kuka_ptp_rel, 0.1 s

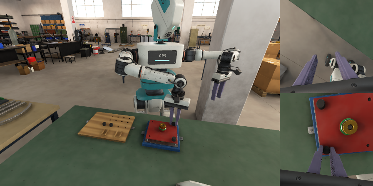R joints 91 9 -101 83 92 -79 107, 461 8 46, 1 0 -100, -55 -84 0, 20. L joints 97 79 -90 128 -85 95 -106, 340 330 137, 0 0 -100, 42 -91 0, 54. Torso joints 367. Base. Camera 1061 -262 539, -90 10 -43, 11 99 1

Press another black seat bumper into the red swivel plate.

R: PTP_REL {A1 0.29, A2 0.05, A3 0.25, A4 -0.04, A5 0.31, A6 -0.43, A7 0.43}
R: GRIP(10.6)
L: PTP_REL {A1 0.04, A2 0.04, A3 0.04, A4 0.11, A5 0.03, A6 0.04, A7 0.07}
